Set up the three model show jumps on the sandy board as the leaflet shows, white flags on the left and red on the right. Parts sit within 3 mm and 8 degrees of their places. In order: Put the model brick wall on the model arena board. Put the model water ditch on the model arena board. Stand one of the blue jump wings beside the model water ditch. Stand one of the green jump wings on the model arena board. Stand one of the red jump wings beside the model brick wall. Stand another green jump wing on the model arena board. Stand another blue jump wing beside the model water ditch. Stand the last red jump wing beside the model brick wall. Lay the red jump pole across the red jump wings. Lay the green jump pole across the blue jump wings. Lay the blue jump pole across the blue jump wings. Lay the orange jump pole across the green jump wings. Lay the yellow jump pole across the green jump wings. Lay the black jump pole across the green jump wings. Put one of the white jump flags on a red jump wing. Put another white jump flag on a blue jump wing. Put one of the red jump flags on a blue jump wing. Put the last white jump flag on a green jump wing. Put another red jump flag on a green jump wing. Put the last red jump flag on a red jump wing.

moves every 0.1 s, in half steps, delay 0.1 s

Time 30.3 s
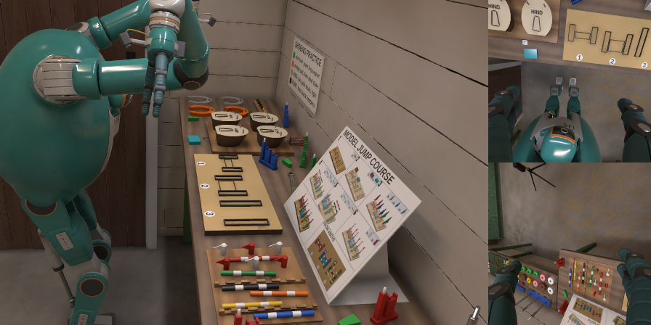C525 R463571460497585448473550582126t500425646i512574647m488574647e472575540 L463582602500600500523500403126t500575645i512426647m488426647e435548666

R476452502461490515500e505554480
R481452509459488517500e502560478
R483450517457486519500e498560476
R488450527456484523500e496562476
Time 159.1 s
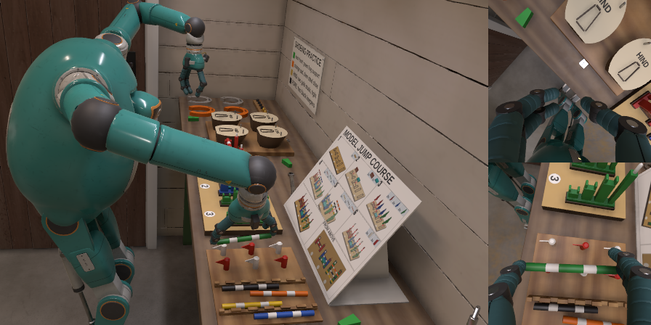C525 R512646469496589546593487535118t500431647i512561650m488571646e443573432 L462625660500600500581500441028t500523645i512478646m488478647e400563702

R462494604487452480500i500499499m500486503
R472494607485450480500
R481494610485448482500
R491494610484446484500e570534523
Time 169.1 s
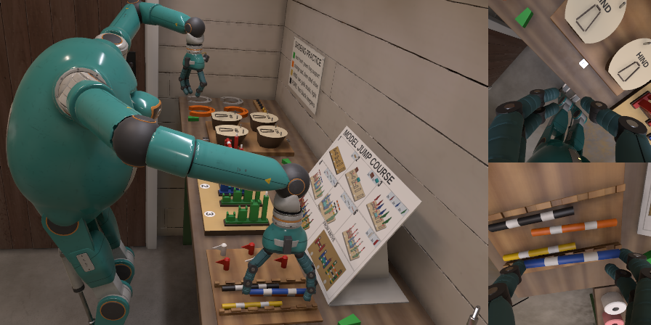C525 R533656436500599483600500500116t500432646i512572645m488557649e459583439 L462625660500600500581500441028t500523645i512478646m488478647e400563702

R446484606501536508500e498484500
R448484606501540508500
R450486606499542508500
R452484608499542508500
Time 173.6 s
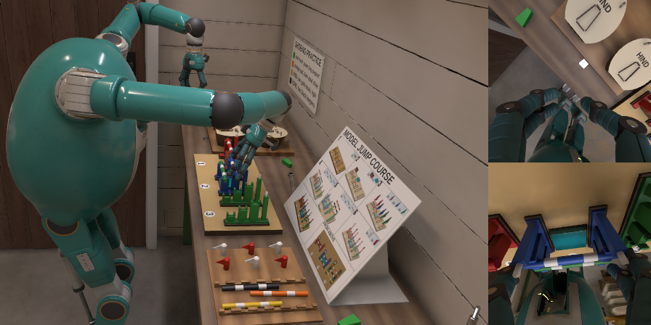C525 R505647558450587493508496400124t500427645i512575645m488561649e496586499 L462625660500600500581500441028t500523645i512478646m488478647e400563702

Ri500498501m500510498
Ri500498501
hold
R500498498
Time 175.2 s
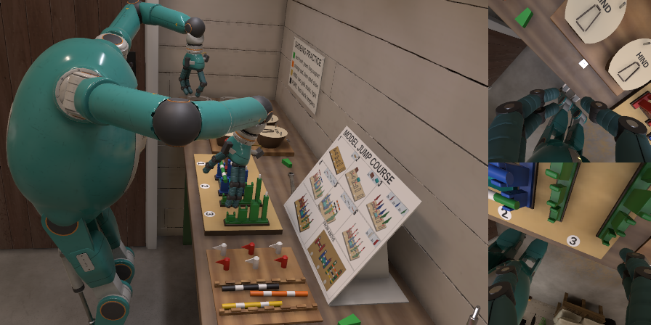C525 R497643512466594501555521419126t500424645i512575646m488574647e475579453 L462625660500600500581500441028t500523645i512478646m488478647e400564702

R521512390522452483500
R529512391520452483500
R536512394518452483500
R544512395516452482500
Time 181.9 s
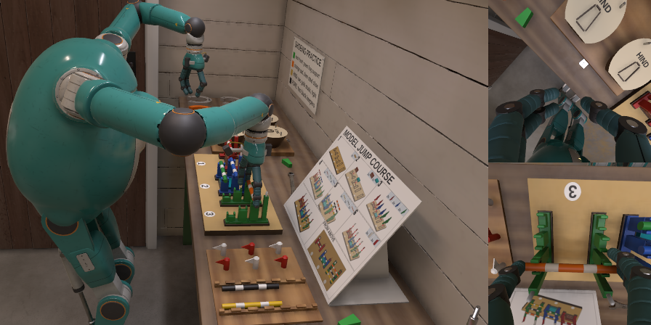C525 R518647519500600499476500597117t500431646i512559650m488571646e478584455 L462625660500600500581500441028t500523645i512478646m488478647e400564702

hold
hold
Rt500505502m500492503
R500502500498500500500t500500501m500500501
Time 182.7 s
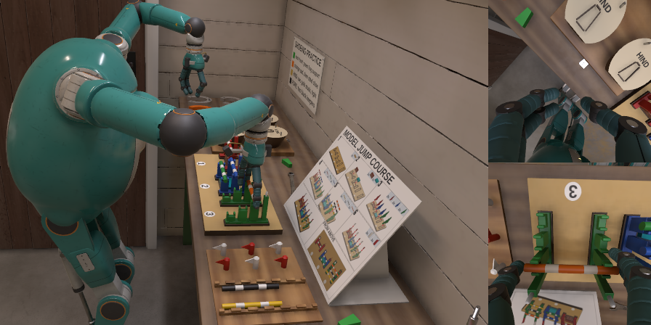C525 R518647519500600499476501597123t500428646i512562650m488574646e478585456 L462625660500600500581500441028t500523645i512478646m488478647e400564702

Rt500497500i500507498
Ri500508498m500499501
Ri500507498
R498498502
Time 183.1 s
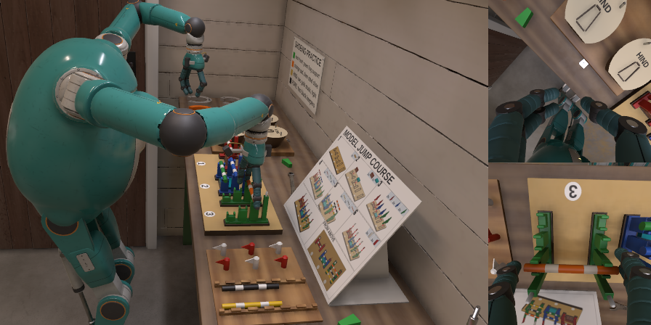C525 R518647519500600499476501597126t500424646i512571648m488575646e478584456 L462625660500600500581500441028t500523645i512478646m488478647e400564702

R498484502i500502499
R500462500i500501499e496476499
R492458475502510500500i500501499
R479474434504526499500
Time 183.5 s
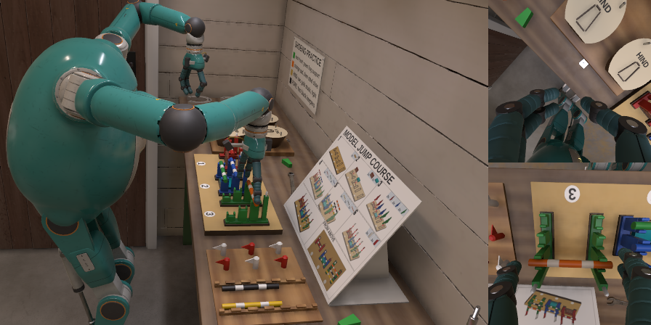C525 R517641519500600499477501597126t500425646i512573647m488574647e478582456 L462625660500600500581500441028t500523645i512478646m488478647e400563701

R471494405504538501500
R472504397504544501500
R482510396505550503500
R494512398506554503500
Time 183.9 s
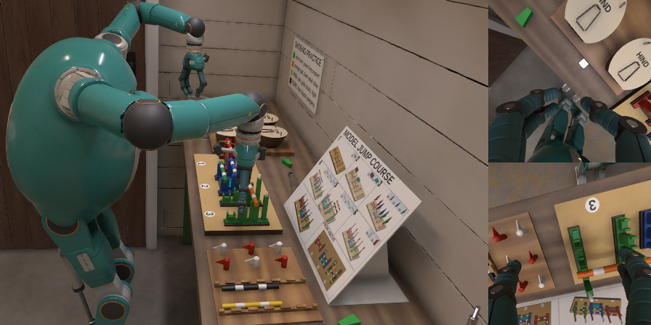C525 R512641498500600502507498600126t500424646i512574647m488574647e464577443 L462625660500600500581500441028t500523645i512478646m488478647e400563701

R508512398506556503500
R518512399505556503500
R524512400505558505500
R527512401505558505500
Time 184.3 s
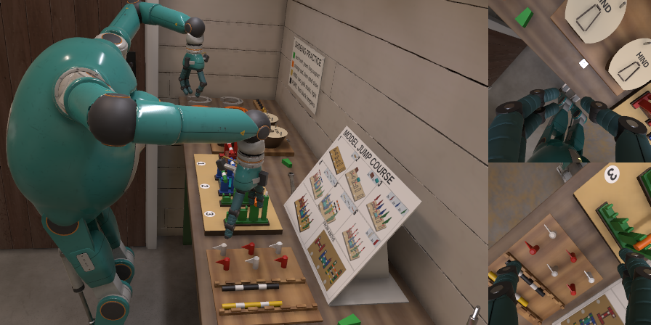C525 R514643476499600508548494587126t500424646i512574647m488574647e451573436 L462625660500600500581500441028t500523645i512478646m488478647e400563701

R524512400505556505500
R520512398505556507500
R516516397503554508500
R510520396503550508500e500504500
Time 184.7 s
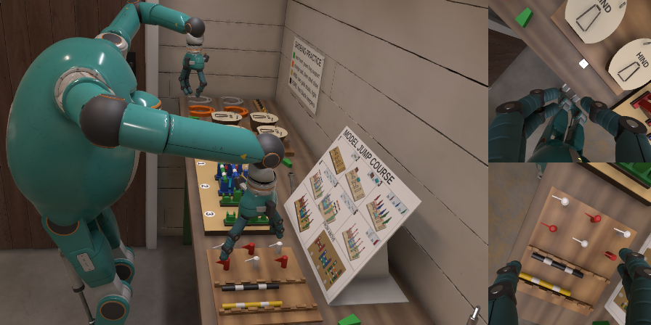C525 R519646454498599513581494558126t500424646i512574647m488574647e448573434 L462625660500600500581500441028t500523645i512478646m488478647e400563701

R503528407503544506500
R502542427501538506500
R502548453501526504500
R501546478500516502500
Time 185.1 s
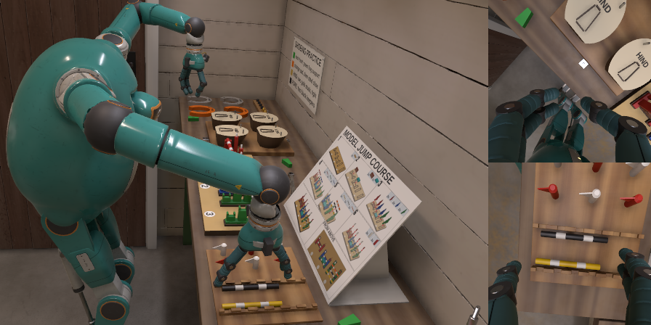C525 R520654436497599516595498530126t500424646i512574647m488574647e449576434 L462625660500600500581500441028t500523645i512478646m488478647e400564702

R501530492500508500500
R500512498500504500500
hold
hold
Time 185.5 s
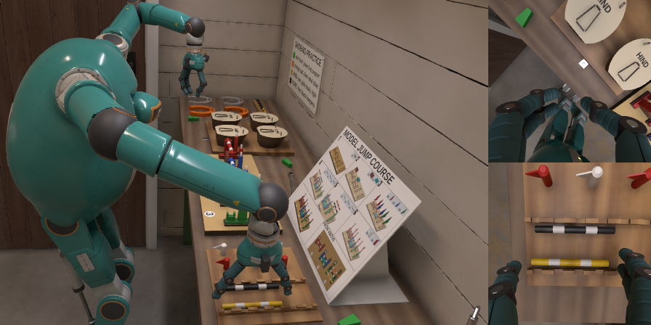C525 R520659434498598517597498524126t500424646i512574647m488574647e451579434 L462625660500600500581500441028t500523645i512478646m488478647e400564702

R502516500
R504530497
R502530498
R500522498
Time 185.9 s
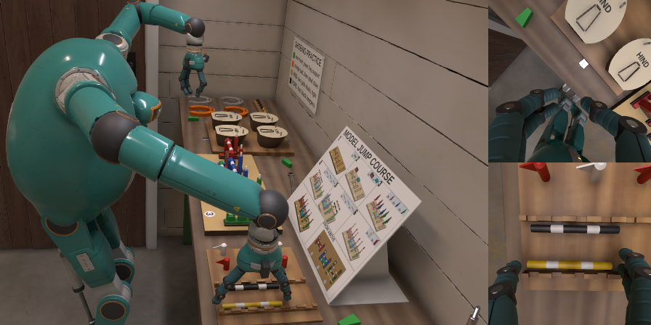C525 R521663433497598517597499524126t500425646i512574647m488574647e452581435 L462625660500600500581500441028t500523645i512478646m488478647e400564702

R500512500
hold
R500500500
hold
Rt500505500i500496500m500496500
Rt500510500i500492500m500491500
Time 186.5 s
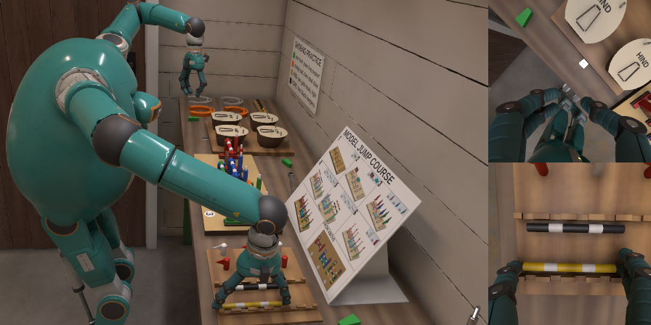C525 R521665433498599517597498524126t500425646i512574647m488574647e452583435 L462625660500600500581500441028t500523645i512478646m488478647e400564702

Rt500504501i500498501m500497501
Rt500506502i500496502m500495502
Rt500509504i500495503m500491504
hold
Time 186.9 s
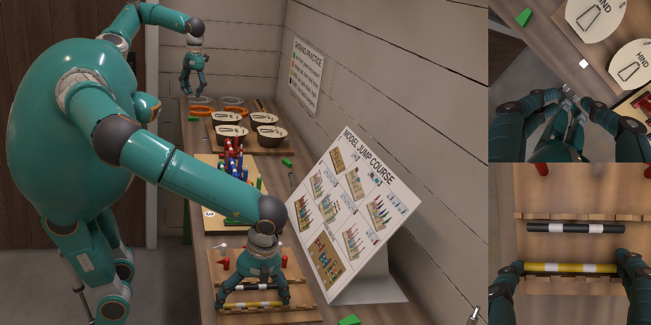C525 R521665433498599517597498524123t500430647i512569648m488571647e452583435 L462625660500600500581500441028t500523645i512478646m488478647e400564702

R500496500t500509502i500494501m500489503
R500476500500498500500
R497454506500496500500m500488503
R482444531500484498500i500499500m500487503
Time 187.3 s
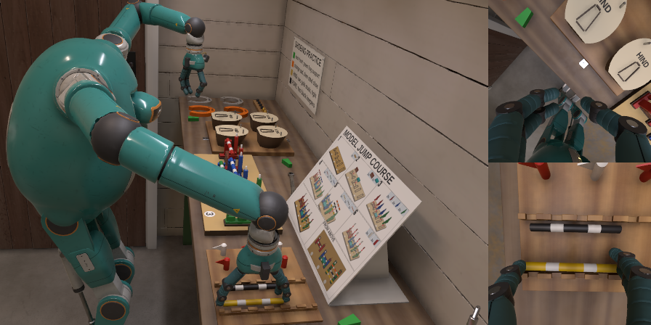C525 R520662433497599517597498525118t500432647i512561650m488572647e452582435 L462625660500600500581500441028t500523645i512478646m488478647e400564702

R466446557497468494500t500509502i500499500
R452462575497458492500
R447480586497452492500
R450490594497448494500i500499500m500486503
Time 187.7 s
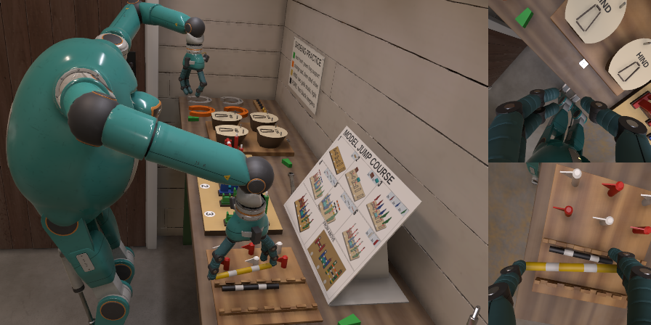C525 R512652446498599514587495548117t500432647i512561650m488572647e443572432 L462625660500600500581500441028t500523645i512478646m488478647e400564702

R457492597497444494500
R465492598497442494500
R471492597495442495500
R477494598495442495500
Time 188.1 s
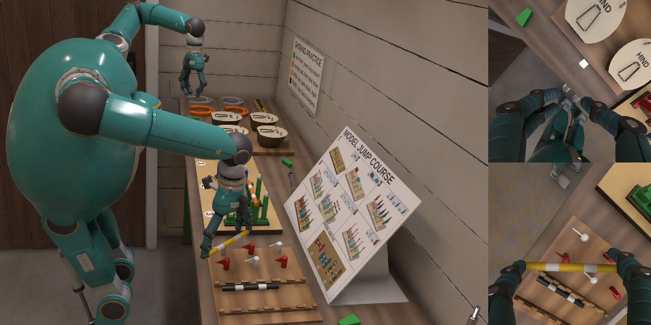C525 R503650467498600509559494581117t500432647i512560650m488571646e439568432 L462625660500600500581500441028t500523645i512478646m488478647e400564702

R482494601495442497500
R488492603495444497500e553518517
R494492602497444496500e564522525
R502490605498446498500
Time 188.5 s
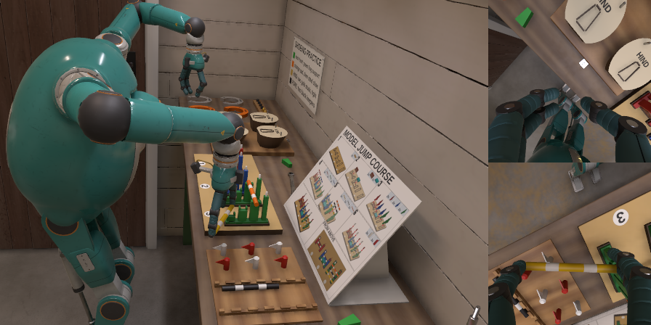C525 R500648489500600504518496598117t500432647i512560650m488571646e447572434 L462625660500600500581500441028t500523645i512478646m488478647e400563702

R508496604496452501500m500485504
R513498595496460499500
R513504581498468498500
R507514553500480498500
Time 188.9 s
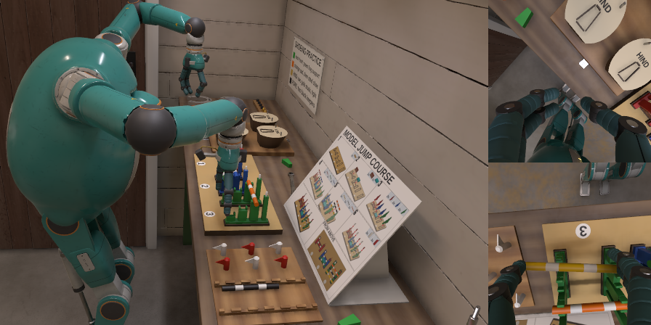C525 R501647511499600501484499599117t500431647i512560650m488571646e464580443 L462625660500600500581500441028t500523645i512478646m488478647e400563701

R504522526500490500500
R501516508
R500506502
hold
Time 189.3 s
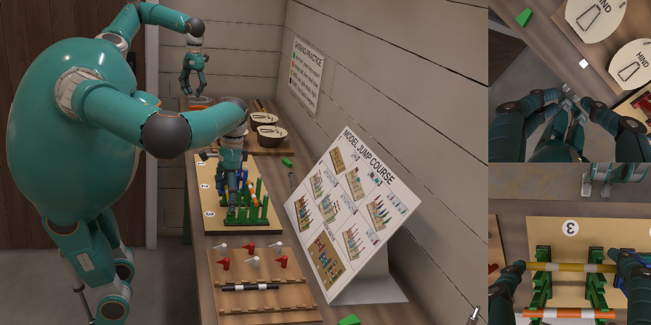C525 R502651516499600500477499597117t500431647i512560650m488571646e471584448 L462625660500600500581500441028t500523645i512478646m488478647e400563701

hold
R502500498500500498500
R502502498498500498500
R502506498
R502508500
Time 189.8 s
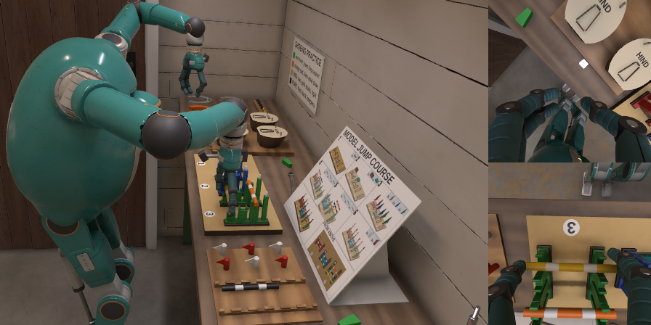C525 R502651516500600500477500597117t500431647i512560650m488571646e471584448 L462625660500600500581500441028t500523645i512478646m488478647e400563701

R500510500
R500510500m500484504
R500510500
R500512500
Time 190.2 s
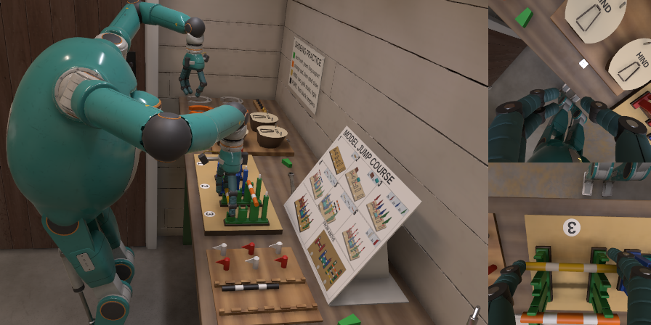C525 R503653516500600500477500597117t500431647i512560650m488571646e471585449 L462625660500600500581500441028t500523645i512478646m488478647e400563702

R500512500
R500510500
R500506500
hold
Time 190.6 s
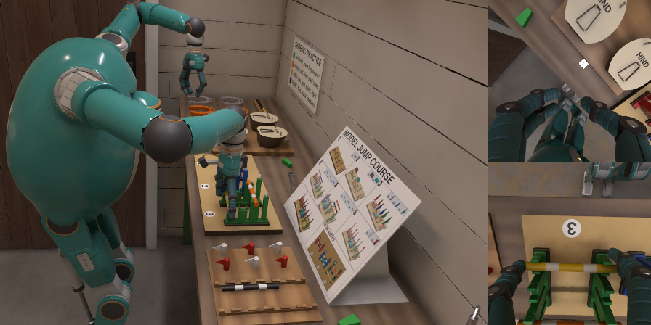C525 R503655516500600500477500597117t500431647i512560650m488571646e472586449 L462625660500600500581500441028t500523645i512478646m488478647e400563701

R500502500
hold
hold
Rt500504501m500492503
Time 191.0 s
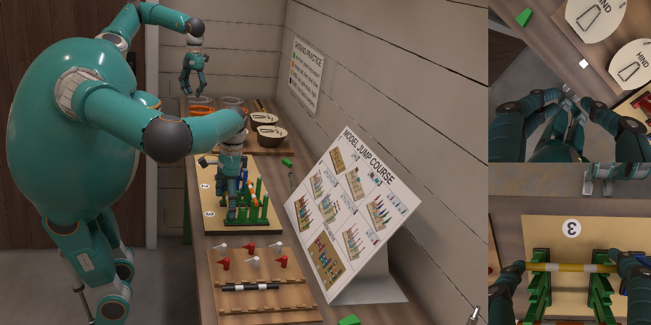C525 R503656516500600499477501597117t500431647i512560650m488571646e472586449 L462625660500600500581500441028t500523645i512478646m488478647e400563701

Rt500501500m500500501
Rt500499500i500502500m500502500
Rt500497500i500503500m500502500
Rt500496500i500505500m500501500
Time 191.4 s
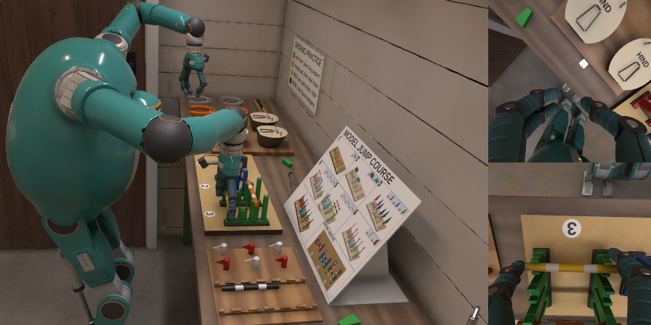C525 R503656516500600500477500597120t500430646i512561650m488574646e472586449 L462625660500600500581500441028t500523645i512478646m488478647e400563701

Rm500501500
Rt500498500i500505500
Rt500499500i500506499
Ri500507498m500499501
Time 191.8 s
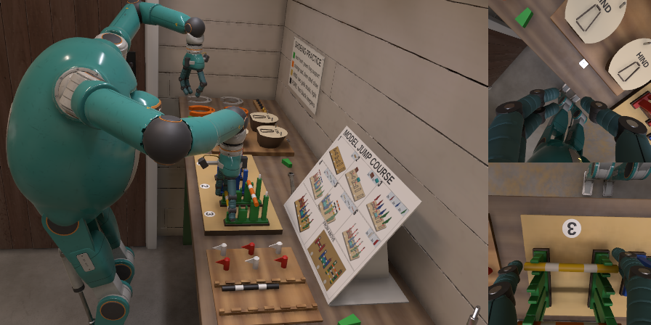C525 R503656516500600500477500597126t500426646i512567650m488575646e472586449 L462625660500600500581500441028t500523645i512478646m488478647e400563701

R498498502i500505498
R496484501t500499499i500504498
R493464493498504500500
R479460469498516500500
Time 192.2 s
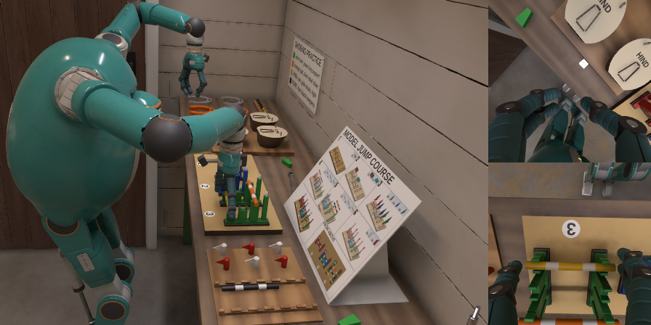C525 R502653516500600499477501597126t500425646i512573647m488574647e471586449 L462625660500600500581500441028t500523645i512478646m488478647e400563701

R459476435498534498500
R449492410496550499500
R456500401494560499500
R478504398494564497500
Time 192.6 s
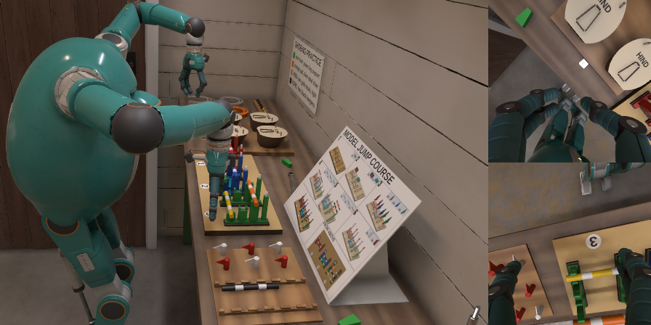C525 R494649501501600497506503600126t500425645i512573647m488574647e459578440 L462625660500600500581500441028t500523645i512478646m488478647e400563701

R502506399493566495500
R527506403493568495500
R546506409493570493500
R554504412493568491500
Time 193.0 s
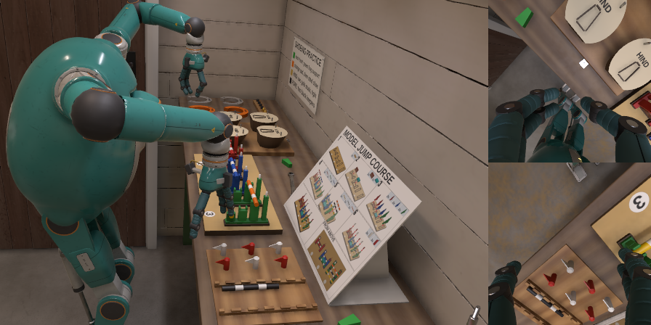C525 R496650479501600492555506583126t500425645i512573647m488574647e444571433 L462625660500600500581500441028t500523645i512478646m488478647e400563701

R559504413495568491500
R561506415495566491500
R565506414494564489500
R563510419494558489500e519512505
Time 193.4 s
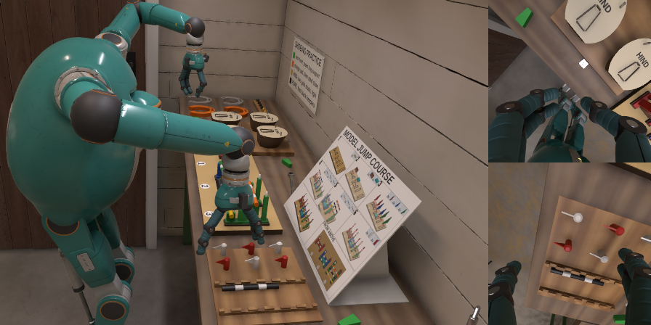C525 R509651460502599487590504544126t500425645i512573647m488574647e444571433 L462625660500600500581500441028t500523645i512478646m488478647e400563701

R557520428495548491500e523516507
R541528446495534493500e523518507
R522532469497522494500
R510528486500512498500
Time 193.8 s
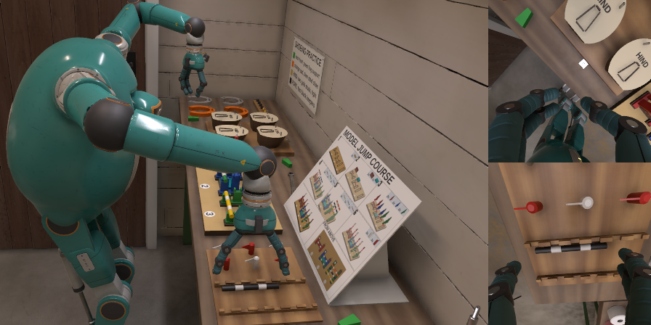C525 R520656445503599483599499512126t500425645i512573647m488574647e449575434 L462625660500600500581500441028t500523645i512478646m488478647e400563701

R503514495
hold
hold
hold
R498516500
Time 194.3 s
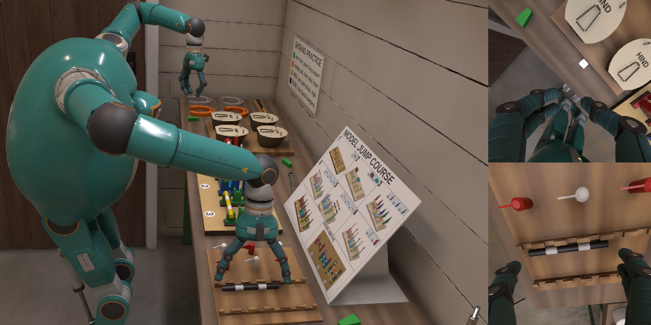C525 R521659444503599483600499509126t500425645i512573647m488574647e451577435 L462625660500600500581500441028t500523645i512478646m488478647e400563701

R498530500
R498532500
R500524500
R500514500500500498500
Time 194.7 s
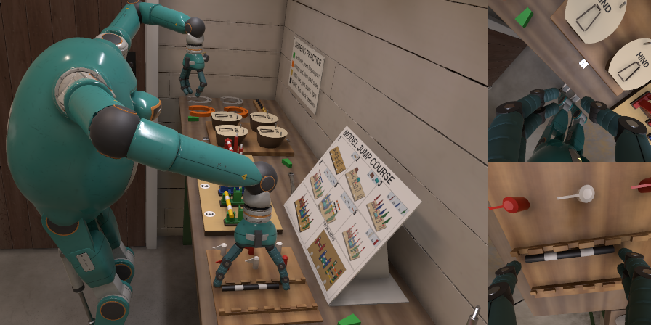C525 R520664444503599483600499509126t500425645i512573647m488574647e451579435 L462625660500600500581500441028t500523645i512478646m488478647e400563702

hold
hold
hold
Rt500506501i500492500m500492500
Ri500490500m500490500
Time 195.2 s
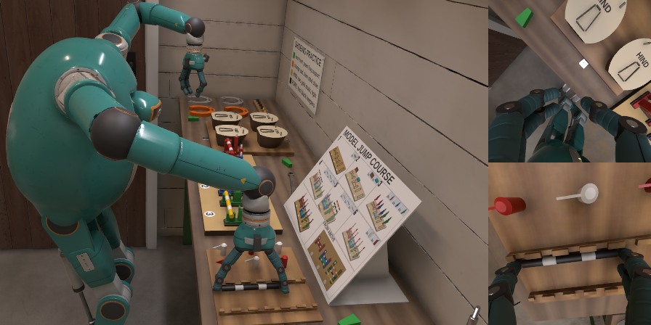C525 R520665444503598483600498509126t500425645i512573647m488574647e451579435 L462625660500600500581500441028t500523645i512478646m488478647e400563701

Rt500505500i500496499
Rt500499500i500503500
Rt500503501i500497501m500501500
Rt500507503i500491503m500498501
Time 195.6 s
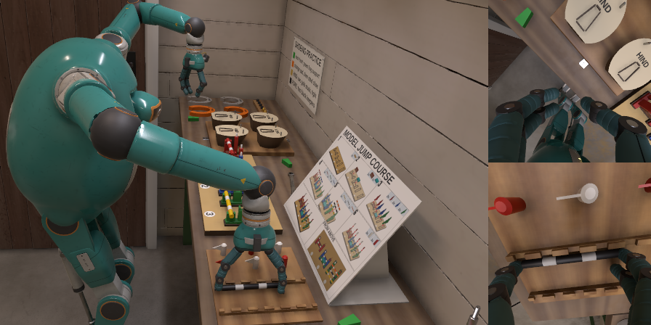C525 R520665444503598483600498509123t500427645i512571646m488564647e451579435 L462625660500600500581500441028t500523645i512478646m488478647e400563701

Rt500513504i500487503m500494502
Rt500513503m500492501
R500486500i500488503m500494501
R500464502500502500500i500487503
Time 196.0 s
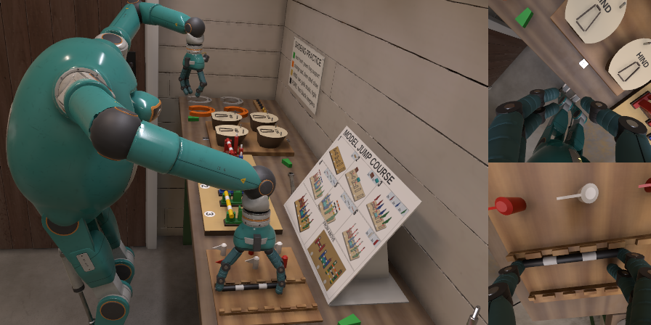C525 R520665444503598483600498509117t500430646i512570646m488559648e451579435 L462625660500600500581500441028t500523645i512478646m488478647e400563701

R497448521502512498500i500485503
R493442553503530495500t500509502
R491450578505546495500
R489466592507554493500
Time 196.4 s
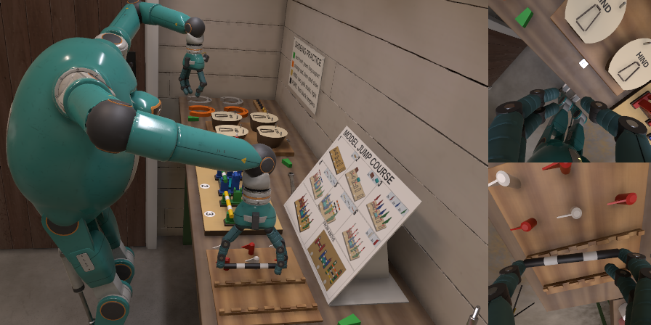C525 R519654452503599484600496493116t500431646i512571646m488557649e450576435 L462625660500600500581500441028t500523645i512478646m488478647e400563702

R487478599509560493500
R487482597509564493500
R487486597509566495500
R487486595509568495500e533506518
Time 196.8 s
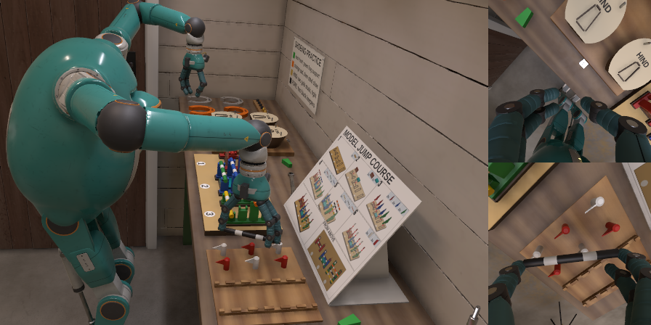C525 R516649473502599489586492449116t500431646i512570646m488557649e454576437 L462625660500600500581500441028t500523645i512478646m488478647e400563702

R487486595510568497500e535504521
R487486595510568497500e538508525
R487486597508566497500e540510527
R485490599508562499500e547512534
